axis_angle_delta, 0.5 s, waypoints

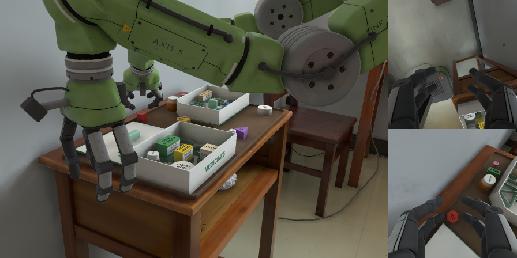R 676 -79 69, 42 -49 -77, -76 -64 0, 33, tips 18 -25 147, 18 25 147, -18 25 147, -18 -25 147. L 389 403 129, 0 0 -100, 94 -34 0, 64, tips 18 40 147, 18 -40 147, -18 -40 146, -18 40 146. Base. Camera 30 767 405, 45 -81 -37, -87 -49 2

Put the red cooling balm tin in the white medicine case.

right position: 0.1 0.0 -2.2; rotation: -0.06 0.06 1.00 1.0; gripper: 3.3; thumb: 0.0 0.0 0.0; index: 0.0 0.0 0.0; middle: 0.0 -0.1 0.0; ring: 0.0 0.0 0.0
left position: 0.0 0.0 0.0; thumb: 0.0 0.0 0.0; middle: 0.0 0.0 0.0; ring: 0.0 0.0 0.0
base: 0.0 0.0 0.0
